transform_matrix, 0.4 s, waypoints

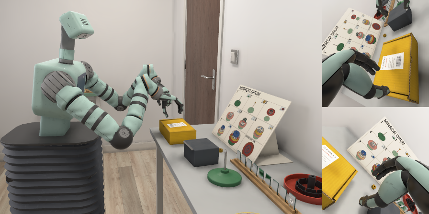R 541 -52 166, 24 4 -97, 96 16 24, 50, tips 12 8 105, 18 71 105, 4 71 105. L 515 162 160, 6 -6 -100, -79 61 -8, 37, tips 12 -15 105, 18 -64 105, 3 -64 105. Base. Camera 383 -1323 515, 8 97 -24, 100 -8 0
right matrix: -0.165 0.956 0.241 0.541 0.986 0.161 0.038 -0.052 -0.003 0.243 -0.970 0.166; gripper: 0.050; thumb: 0.012 0.008 0.105; index: 0.018 0.071 0.105; middle: 0.004 0.071 0.105
left matrix: -0.611 -0.789 0.058 0.515 -0.791 0.609 -0.056 0.162 0.009 -0.081 -0.997 0.160; gripper: 0.037; thumb: 0.012 -0.015 0.105; index: 0.018 -0.064 0.105; middle: 0.003 -0.064 0.105
base: 0.000 0.000 0.000

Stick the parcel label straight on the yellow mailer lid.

right matrix: -0.165 0.956 0.241 0.540 0.986 0.161 0.038 -0.052 -0.003 0.244 -0.970 0.166; index: 0.018 0.070 0.105
left matrix: -0.504 -0.861 0.071 0.504 -0.864 0.502 -0.049 0.190 0.006 -0.086 -0.996 0.177; gripper: 0.050; thumb: 0.012 -0.008 0.105; index: 0.018 -0.070 0.105; middle: 0.003 -0.070 0.105
